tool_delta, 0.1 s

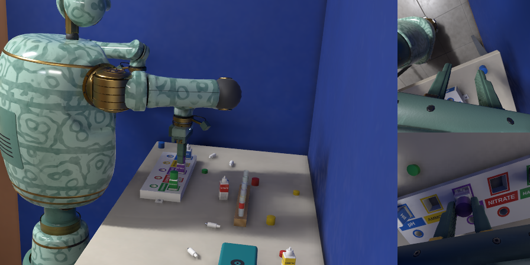R -25 652 1699, 0 100 0, -22 0 -98, 25. L -213 554 1994, 0 100 0, 71 0 71, 40. Base. Camera 731, 2 31 95, 100 -5 0

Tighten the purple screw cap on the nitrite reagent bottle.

R500500500500500494475 L500500500 B500500500
